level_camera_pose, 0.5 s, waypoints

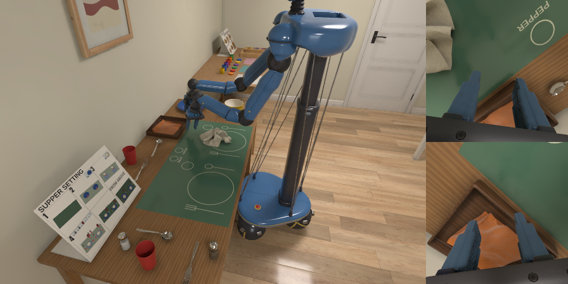R -183 838 1615, -21 97 7, 59 19 -78, 46. L -146 837 1404, -22 97 4, -90 -19 -39, 43. Base. Camera 1719, 0 56 83, 100 1 0
R454710654479597507559519422046 L464709601478597504410481461043 B500500500

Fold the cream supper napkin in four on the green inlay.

R474712642494600503513504401046 L491716594493600501445497416043
